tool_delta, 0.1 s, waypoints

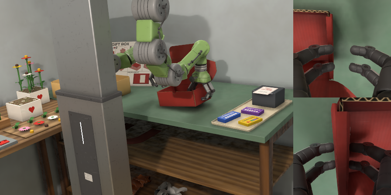R 222 583 1820, -3 100 2, -77 -4 63, 21, tips 18 -19 130, 18 18 129, -18 18 129, -18 -19 130. L 34 542 1971, 3 100 -2, -78 4 62, 26, tips 18 20 130, 18 -21 130, -18 -21 131, -18 21 130. Base. Camera 629, -3 29 96, 100 9 0

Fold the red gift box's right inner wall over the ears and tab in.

R500497511500500498485t500509495i500490495m500489495r500513493 L499493500500501499500t500500499i500499500m500500500r500500500 B500500500
